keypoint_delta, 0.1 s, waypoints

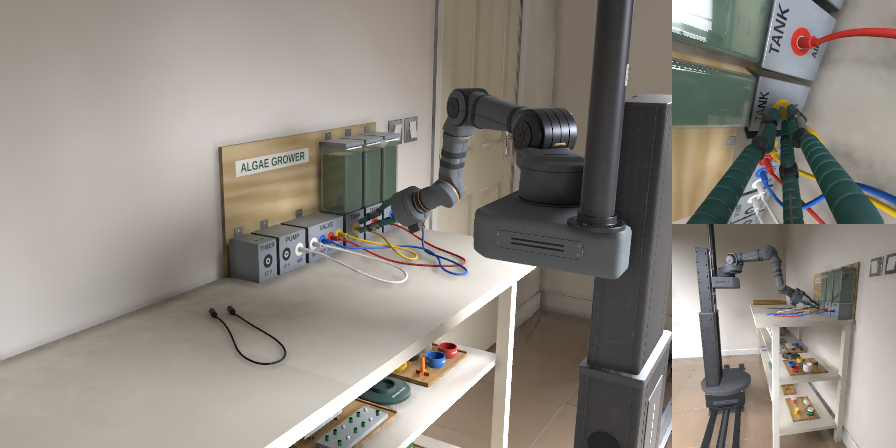R 81 491 1974, -71 46 54, 70 45 55, 16. Base. Camera 1414, 0 24 97, 100 1 0

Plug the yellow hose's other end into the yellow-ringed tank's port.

R474500513509500511485486494 B500499500
